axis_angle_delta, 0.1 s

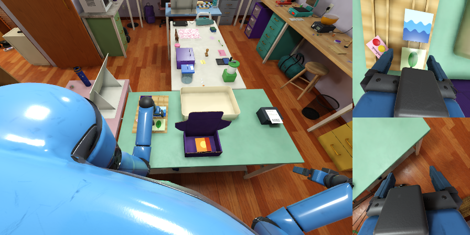R 488 -460 174, 42 0 -91, 0 -100 0, 94. L 481 402 100, 31 12 -94, 42 -91 2, 93. Base. Head 28 56. Camera 93 33 838, 49 26 -83, 47 -88 0

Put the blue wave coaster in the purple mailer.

right position: 0.0 0.0 0.0
left position: 4.5 2.0 -2.1; rotation: 0.28 -0.85 0.44 3.4
base: 0.0 0.0 0.0
head: -0.1 0.0
